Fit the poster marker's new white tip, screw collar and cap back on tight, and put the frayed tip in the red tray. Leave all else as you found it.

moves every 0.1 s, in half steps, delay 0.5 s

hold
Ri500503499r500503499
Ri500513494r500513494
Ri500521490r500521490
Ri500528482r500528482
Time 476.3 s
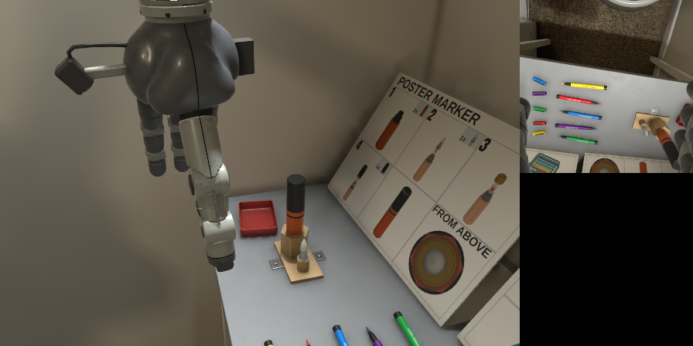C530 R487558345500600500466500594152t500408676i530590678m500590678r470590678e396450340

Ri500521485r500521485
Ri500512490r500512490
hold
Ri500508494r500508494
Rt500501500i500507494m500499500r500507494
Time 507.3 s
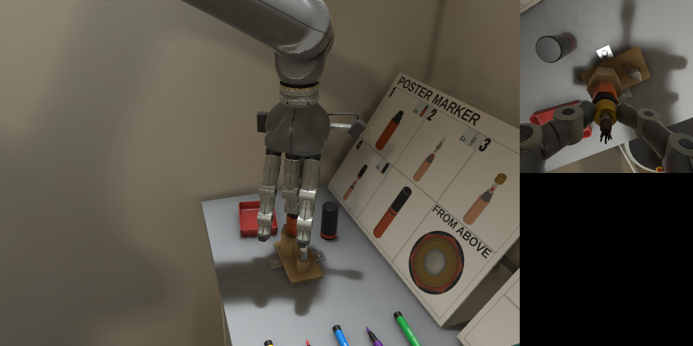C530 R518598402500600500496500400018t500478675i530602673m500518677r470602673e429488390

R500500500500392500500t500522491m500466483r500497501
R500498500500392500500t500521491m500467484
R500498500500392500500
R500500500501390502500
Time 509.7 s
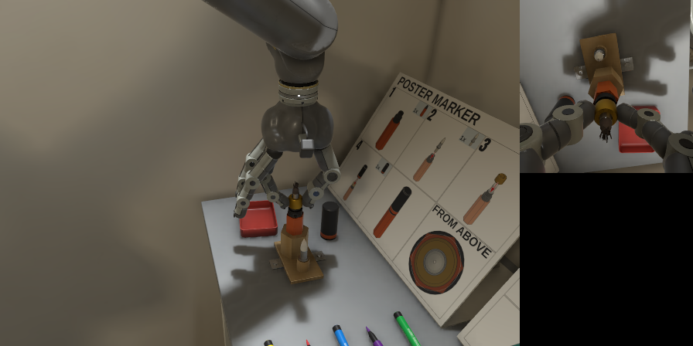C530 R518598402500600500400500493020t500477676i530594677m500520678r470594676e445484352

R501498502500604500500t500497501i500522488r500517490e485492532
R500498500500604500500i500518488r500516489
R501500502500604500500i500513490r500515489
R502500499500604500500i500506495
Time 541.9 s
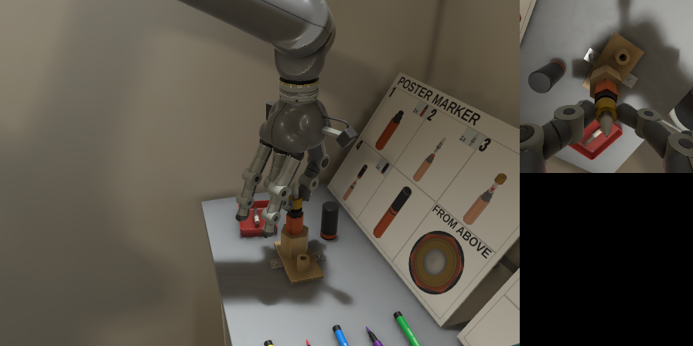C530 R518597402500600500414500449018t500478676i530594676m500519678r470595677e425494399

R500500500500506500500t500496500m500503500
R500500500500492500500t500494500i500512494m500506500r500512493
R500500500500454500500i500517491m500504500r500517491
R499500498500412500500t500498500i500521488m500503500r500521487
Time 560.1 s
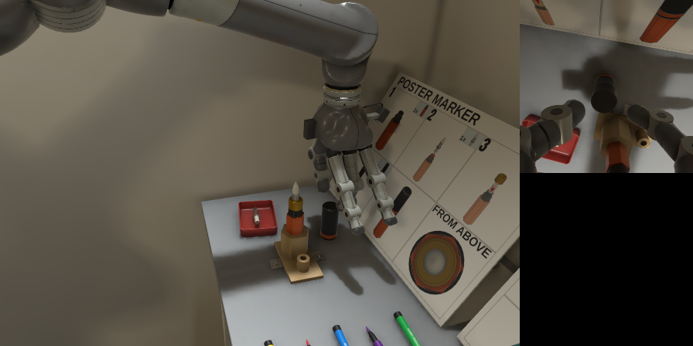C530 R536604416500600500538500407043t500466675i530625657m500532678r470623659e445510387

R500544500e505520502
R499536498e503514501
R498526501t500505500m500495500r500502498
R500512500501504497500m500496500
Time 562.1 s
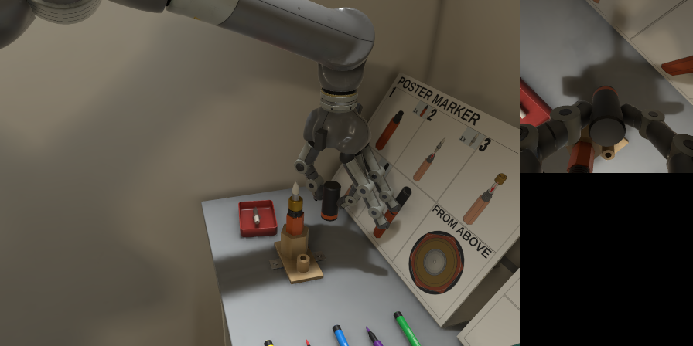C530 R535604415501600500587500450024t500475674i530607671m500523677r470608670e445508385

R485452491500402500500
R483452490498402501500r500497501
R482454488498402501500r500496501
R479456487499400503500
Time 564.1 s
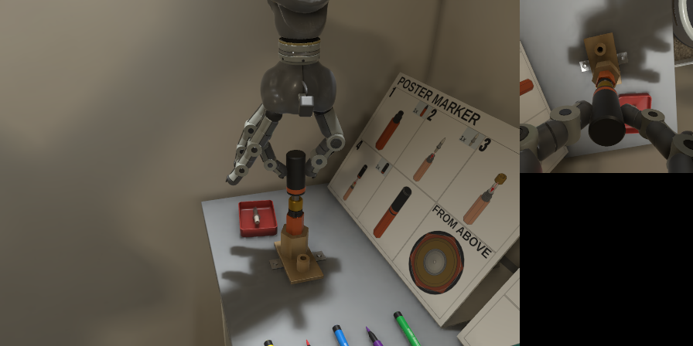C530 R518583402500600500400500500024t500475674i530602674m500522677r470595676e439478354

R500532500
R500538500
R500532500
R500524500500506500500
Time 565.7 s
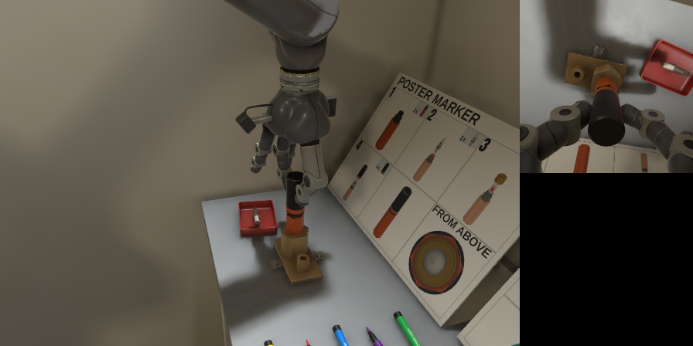C530 R518593403499600500479500598024t500475674i530602674m500522677r470595676e438480364

R501502497498610501500
R499502498500610500500
R499502498500610500500
R499502498501610502500
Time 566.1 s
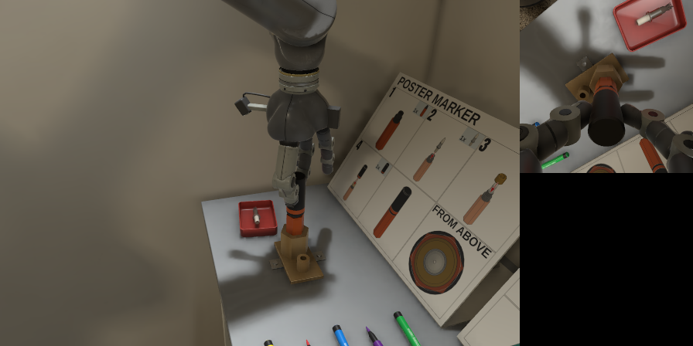C530 R518593403500600501557499582024t500475674i530602674m500522677r470595676e435480370

R499502498501610502500
R499502498500610500500
R499502498498612501500e485518543
R500502500500612500500
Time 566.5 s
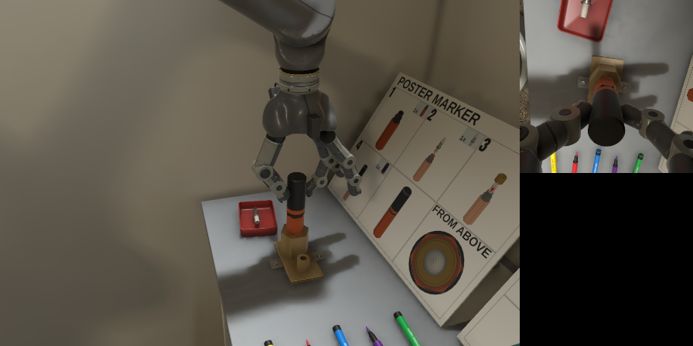C530 R518593403500600500599499511024t500475674i530602674m500522677r470595676e432481378

R500502500500610500500
R497502499500610500500
R498502501500610500500
R498502501500610500500
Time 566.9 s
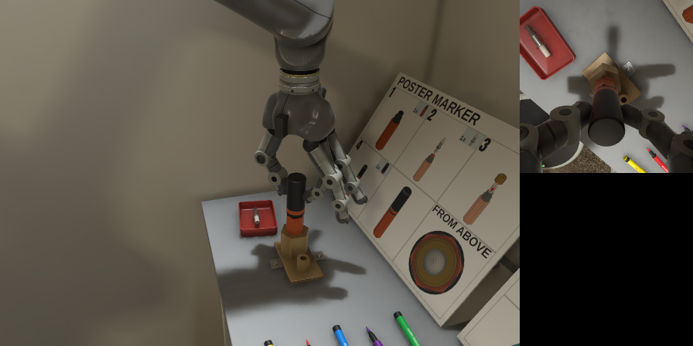C530 R518593402500600500573500431024t500475674i530602674m500522677r470595676e429484385

R500502500500610500500
R500502500500610500500
R500502500500610500500
R498502501500610500500e488540540
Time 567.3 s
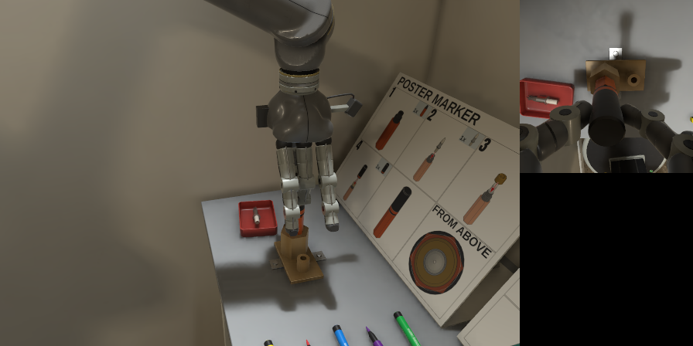C530 R518593402500600500496500400024t500475674i530602674m500522677r470595676e426488393

R498502501500610500500t500523491i500506496m500463482r500499501
R500502500500610500500t500519493m500468486
R502502499500586500500t500510497i500503498m500483494
R500502500500544500500t500501500i500500501m500499500r500500499
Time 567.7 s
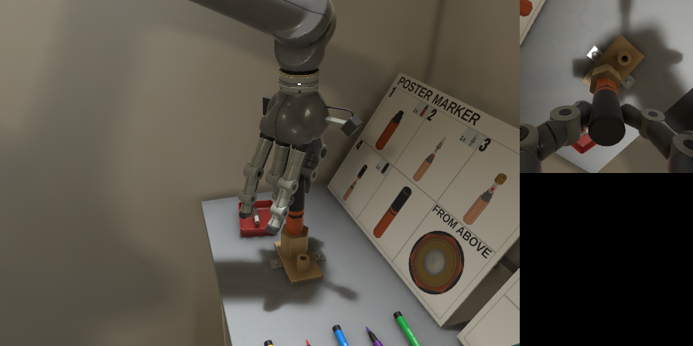C530 R518593402500600500422500438024t500475674i530602674m500522677r470595676e423495401

R500502500t500499500m500501500
R500502500500498500500t500498500m500502500r500501499
R499504498500468500500t500497500m500503500
R499502498500424500500i500503499m500503500r500503499
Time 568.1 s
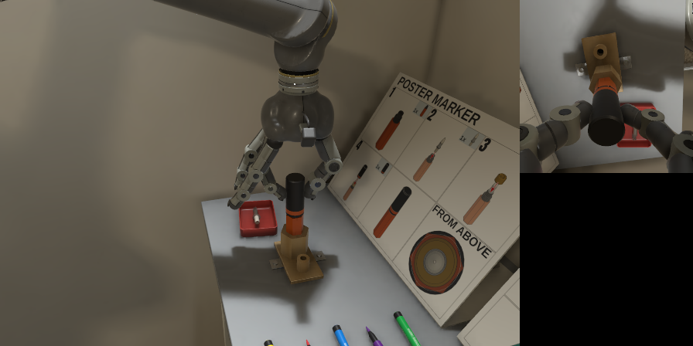C530 R518594402500600500400500505025t500475675i530602674m500522677r470594676e421502407

R501498497500398500500t500497500i500505497m500503500r500506498
R501498497500390500500i500504498r500505498
R500500500500388500500t500499500i500504498r500506497
R500498500500390500500i500505497m500501500r500507496
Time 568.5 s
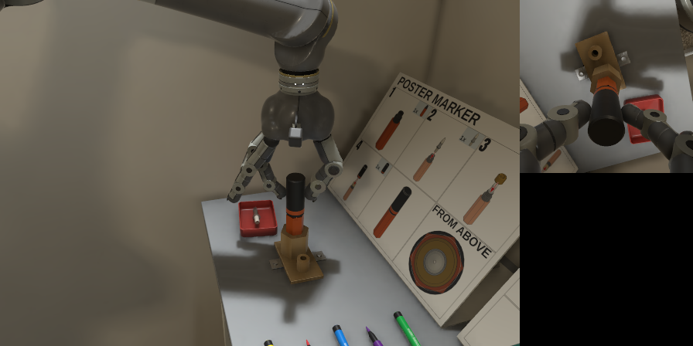C530 R517594403500600500400500507030t500472675i530601674m500525677r470595675e421503408

R502498499500390500500i500505496r500508496
R502498499500390500500i500507495r500508495
R500498500502392499500t500499500i500507495m500501500r500510494
R500498500502392499500i500510492r500509494
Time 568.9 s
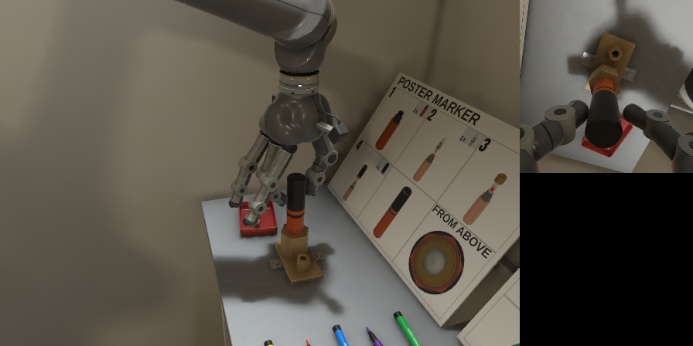C530 R518594402500600500420500440036t500469675i530606672m500528677r470599674e423497402

R500498500500390500500i500510492r500510493
R500500500500390500500t500499501i500509492m500501501r500509493e514488470
R500500500500390500500i500509492r500508494
R500498500500390500500i500509492r500506495
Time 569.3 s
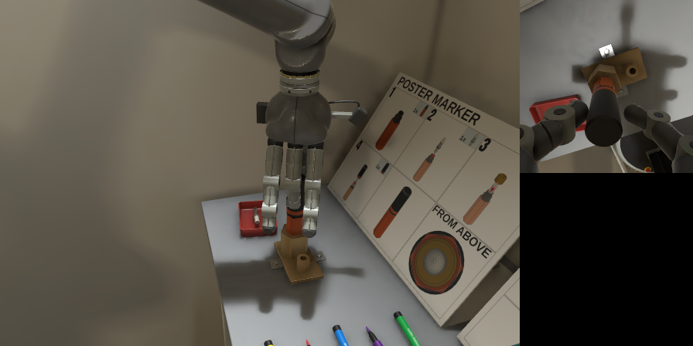C530 R518594402500600500503500400036t500469675i530610669m500529677r470609668e426488392

R502498499500390500500i500508494
R500500500500392500500i500507494
R500500500498392501500r500501499
R500498500498390501500i500503497
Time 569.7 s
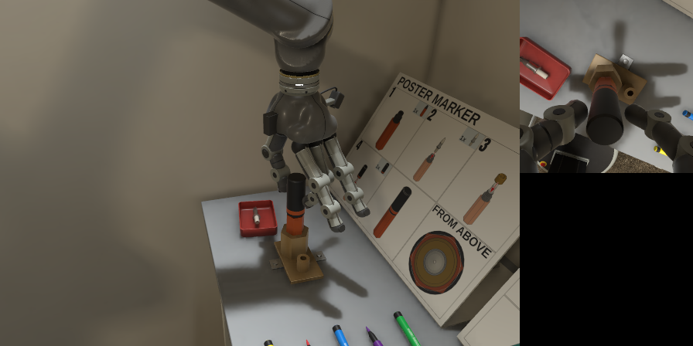C530 R518594402500600500578500437039t500468676i530616664m500530678r470621660e429484385

R501498502501390502500
R500500500501390502500i500501499
R500500500500392500500
R498500501500394500500
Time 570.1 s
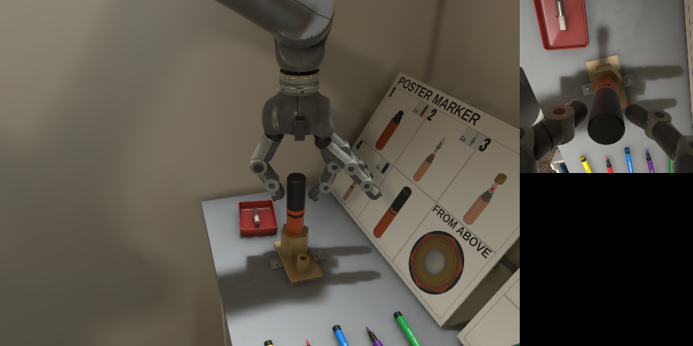C530 R518594402500600500599500517039t500468676i530623658m500530678r470624657e432482377

R497500499500396500500
R499500498500396500500
R500498500500396500500e511500478
R500498500500396500500
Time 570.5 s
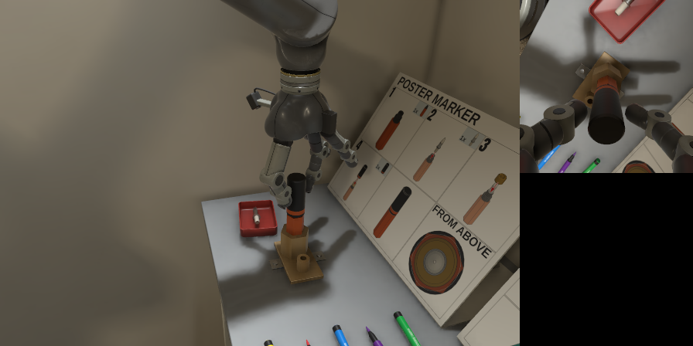C530 R518593403500600500552500585039t500468676i530625657m500530678r470624657e436481370

R500500500500396500500
R499500498500396500500
R499500498500396500500
R498500501500396500500
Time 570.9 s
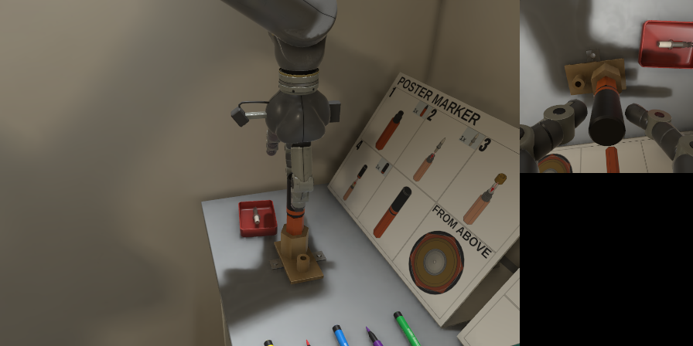C530 R518593403500600500473500596039t500468676i530625657m500530678r470624657e438480364

R500500500498404501500t500505500m500495500
R499500498498438501500m500494500
R500500500500476500500t500505500
R500500500500494500500t500505500m500494500
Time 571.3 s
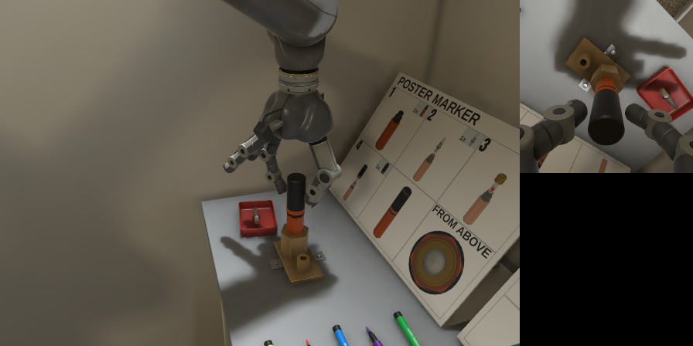C530 R518593402501600500417500556039t500468676i530625657m500530678r470624657e440480359

R500500500t500506498i500499501m500490497r500499501
Rt500517494i500494505m500473489r500494505
Rt500527488i500493506m500460479r500493506
Rt500524490i500493506m500465483r500492506
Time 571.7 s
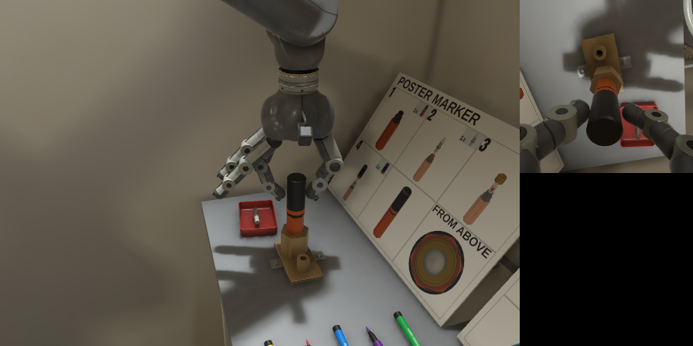C530 R518593402500600500400500499031t500472676i530625657m500526678r470624657e442481355

R500498500502520499500t500523491i500492506m500467485r500492506
R500498500502564499500t500521492i500492506m500468486r500492506
R500500500500596500500i500492506r500492505
R501500502500606500500i500492505r500492505
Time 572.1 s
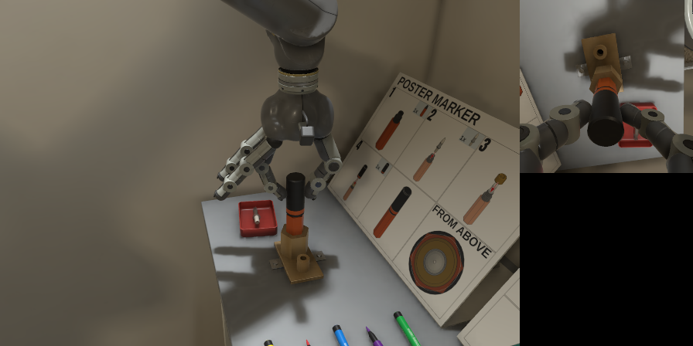C530 R517593402500600499400500499025t500474675i530621660m500522678r470620661e442481355

R501500502500606500500i500492505m500469486r500492505
R500500500500606500500i500492505r500492505e486496534
R502500499500606500500i500492504r500492505
R502500499500604500500r500492504
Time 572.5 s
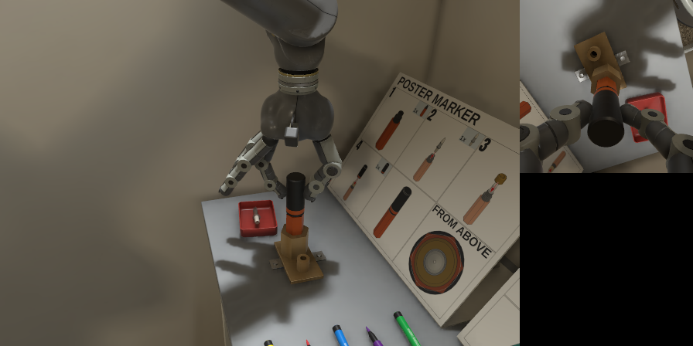C530 R518593402500600500409500541025t500475675i530612667m500523677r470611667e441481357

R502500499500604500500
R500500500500606500500i500495502
R500500500498606501500r500497501
R501500497498606501500
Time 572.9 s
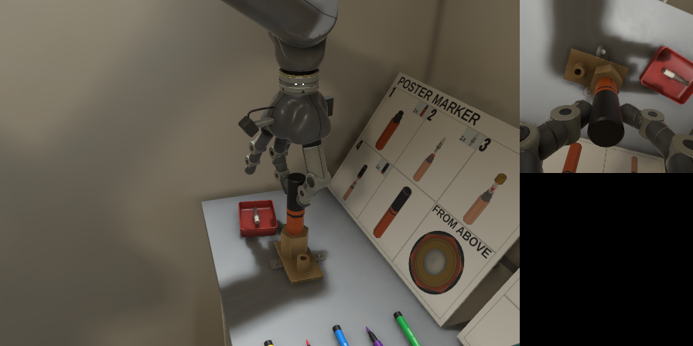C530 R518594403500600500468500595025t500475675i530603673m500523677r470602673e438480364

R501500497500606500500
R499500498500608500500
R499500498500608500500
R499500498500610500500
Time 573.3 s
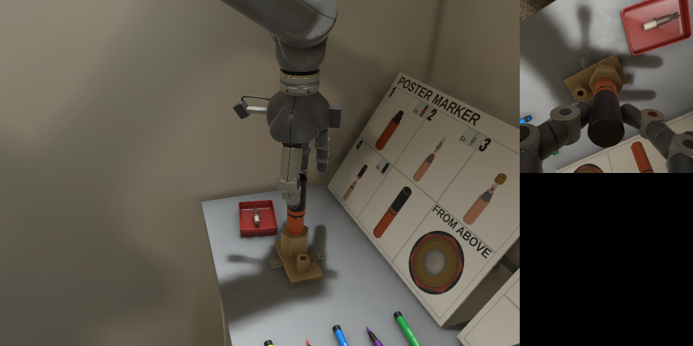C530 R518594403500600500547500588025t500475675i530596675m500523677r470596676e436481370

R499500498500612500500e484510539
R499500498498610501500
R499500498498610501500
R499500498500612500500
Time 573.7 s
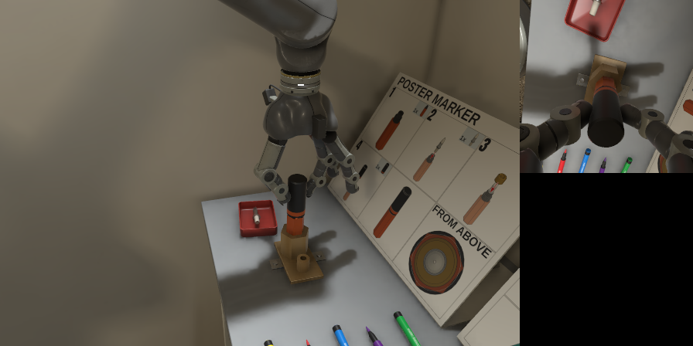C530 R518594403500600500597500524025t500475675i530595676m500523677r470594676e433481376

R499500498500610500500
R497500499500610500500
R497500499500612500500
R498502501500610500500
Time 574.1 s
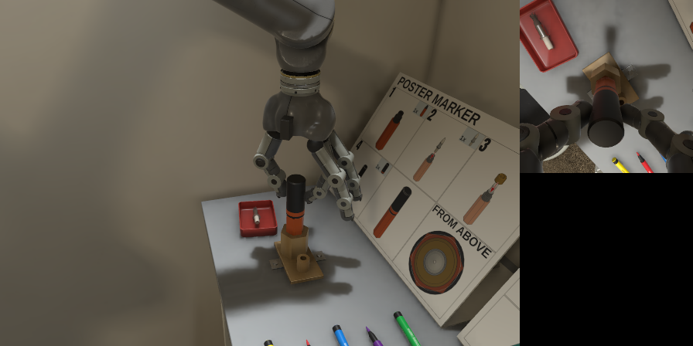C530 R518594402500600500581500442025t500475675i530595676m500523677r470594676e430484384

R498502501500610500500
R498500501500612500500
R498500501498610501500e485536543
R500502500498610501500
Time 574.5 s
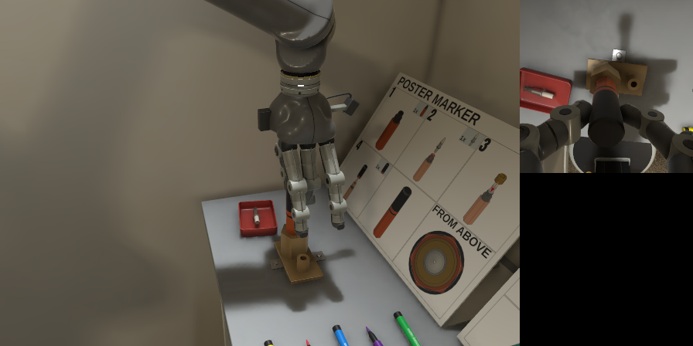C530 R518594402500600500508500400025t500475675i530595676m500523677r470594676e427488392

R500502500500610500500
R500500500500610500500
R499502503500608500500
R499502503500572500500
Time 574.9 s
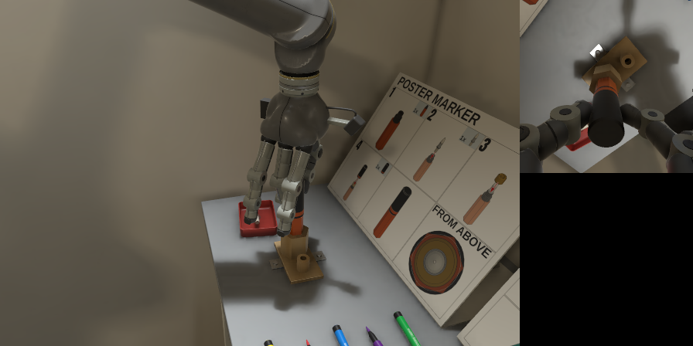C530 R518594402500600500438500421025t500475675i530595676m500523677r470594676e425492398

R498500501500528500500
hold
hold
Rt500513496m500480493
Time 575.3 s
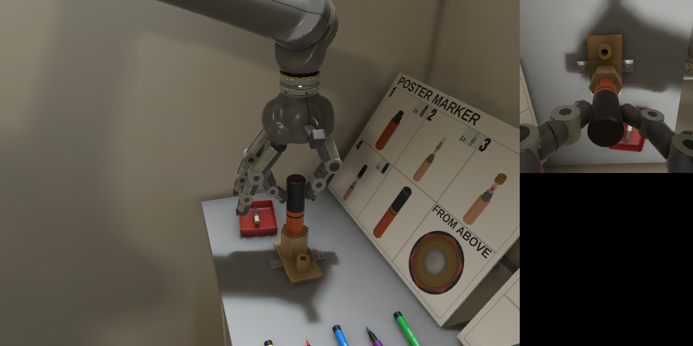C530 R518594402500600500400500505025t500475675i530595676m500523677r470594676e422503407

Rt500502499m500496499
Rt500499500m500501500
Rt500498500m500503500
Rt500497500m500503500
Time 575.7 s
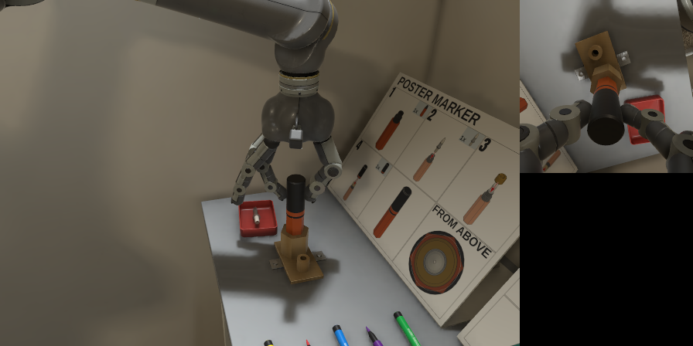C530 R518594403500600500401500516025t500474675i530595676m500523677r470594676e421504408

Rt500496500i500505497m500505500r500506497
Rt500495500i500516492m500505500r500517491
Ri500517491r500520489
Rt500499500i500520487r500519488
Ri500514490r500515489
